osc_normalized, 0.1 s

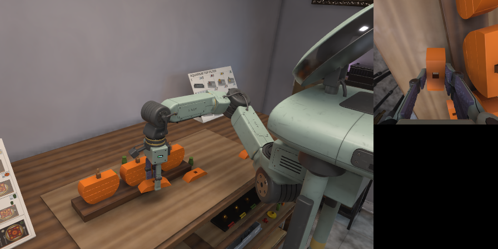R 562 197 93, 0 0 -100, 95 -30 0, 37. Base. Camera -35 686 654, 63 -66 -41, -71 -71 6

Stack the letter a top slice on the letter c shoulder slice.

[0.044, 0.000, 0.128, -0.012, -0.001, -0.330, 0.53, 0.000, 0.000, 0.000]
